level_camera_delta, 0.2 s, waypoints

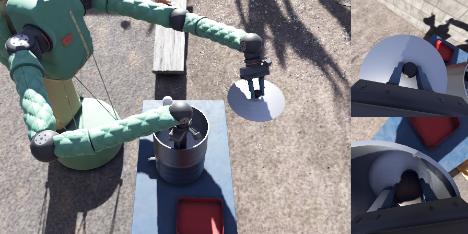R 20 1199 776, 1 100 0, -48 0 -88, 50. L 343 1070 937, 19 78 -59, -95 0 -32, 33. Base. Camera 2144, 0 80 61, 100 0 0

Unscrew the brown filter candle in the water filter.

R501500499500443500489 L500499500500501500488 B500500500
